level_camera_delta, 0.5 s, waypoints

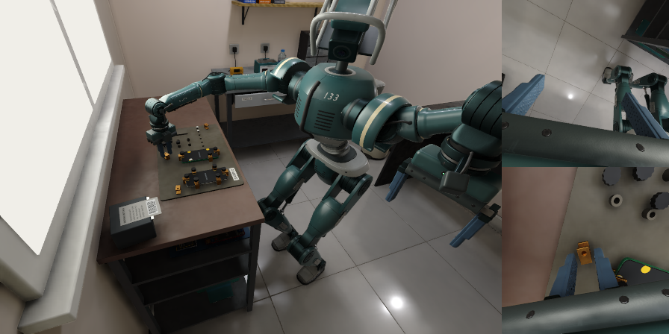R -342 611 847, 0 100 0, 63 0 78, 26. L 328 331 288, 0 100 0, -54 0 84, 110. Base. Camera 649, 2 62 78, 100 -4 0

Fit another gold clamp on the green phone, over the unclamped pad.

R500502500499500501484 B500500500
